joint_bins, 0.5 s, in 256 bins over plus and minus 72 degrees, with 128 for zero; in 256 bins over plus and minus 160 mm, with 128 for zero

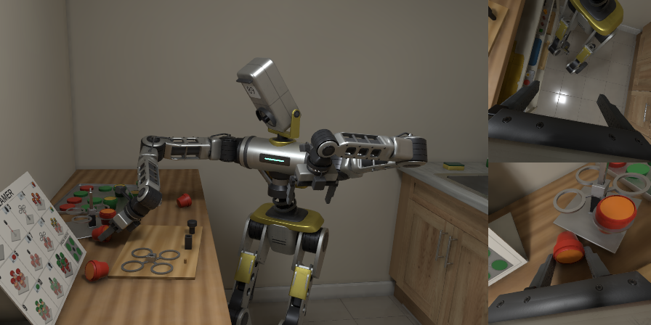R joints 95 45 -114 87 -125 96 123, 525 -408 31, 15 -71 -69, -98 -21 1, 55. L joints 127 55 -110 108 -42 97 -92, 329 199 205, -35 -24 -91, -58 82 0, 110. Torso joints 361. Base. Camera 1490 522 607, -88 -41 -24, -43 90 4

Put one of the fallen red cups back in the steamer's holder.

137 130 128 131 133 133 124 120 128 128 128 128 128 128 128 255 129 128 128 128
